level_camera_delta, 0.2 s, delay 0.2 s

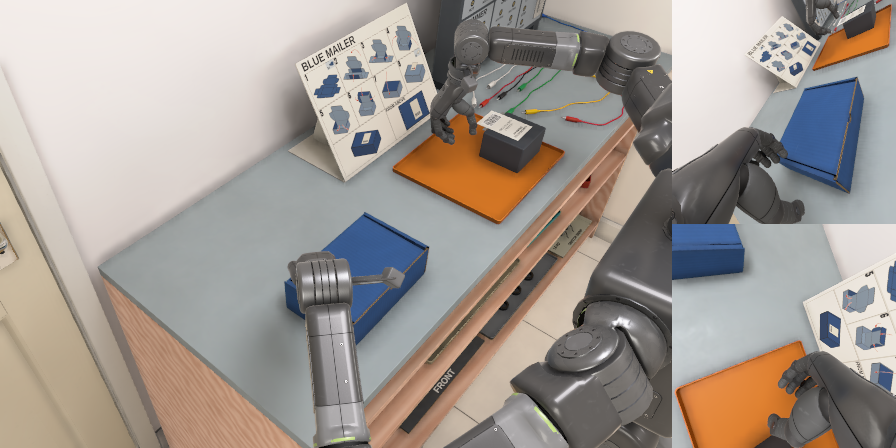R 285 809 1133, 52 86 -2, -85 51 13, 35, tips 15 21 124, 21 72 125, 4 72 125, -12 72 121, -27 75 109. L -17 808 654, -2 99 11, 14 11 -98, 59, tips 15 -10 124, 21 -84 126, 4 -84 125, -13 -85 122, -28 -87 109. Base. Camera 952, 0 69 72, 100 0 0

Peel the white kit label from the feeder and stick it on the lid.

R542500593496484485501t500500500i500500500m500501500r500500500l500500500 L500500500500500500501t501500500i500500500m500500500l500500500
